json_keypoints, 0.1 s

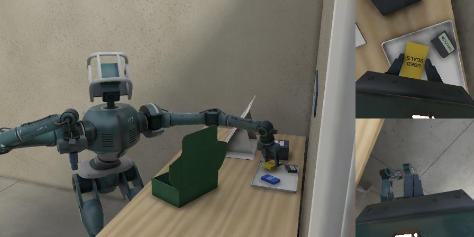R 301 -271 170, 1 0 -100, 0 -100 0, 0. L 485 668 39, -4 35 -94, 99 12 0, 54. Base. Camera 1664 -602 768, -82 50 -28, 52 85 -1
{"right": {"points": [300.4, -270.3, 289.5, 301.1, -260.4, 169.5, 301.0, -280.7, 169.5]}, "left": {"points": [489.3, 626.7, 151.6, 521.4, 672.8, 39.3, 447.8, 663.8, 39.0]}, "base": [0.0, 0.0, 0.000]}

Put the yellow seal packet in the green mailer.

{"right": {"points": [300.1, -270.7, 289.5, 300.8, -258.3, 169.5, 300.7, -283.5, 169.5]}, "left": {"points": [485.2, 592.6, 183.9, 520.9, 632.0, 70.5, 449.3, 631.2, 70.3]}, "base": [0.1, -0.2, 0.000]}
